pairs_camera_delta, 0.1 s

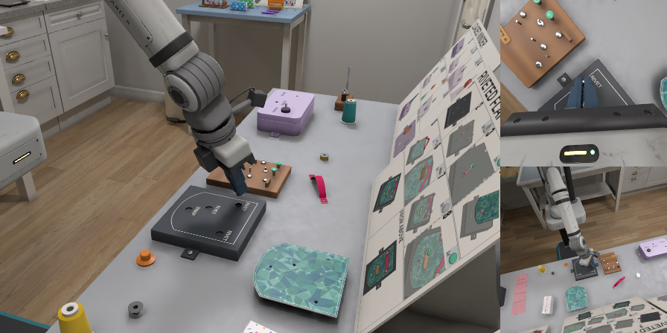R -20 35 785, 27 71 65, 58 42 -70, 3. Camera 472, 2 -87 -49

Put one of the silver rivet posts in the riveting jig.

position x=+1 y=+12 z=-9 rotation rx=-0.3 ry=+0.0 rz=+0.0 grip=-3
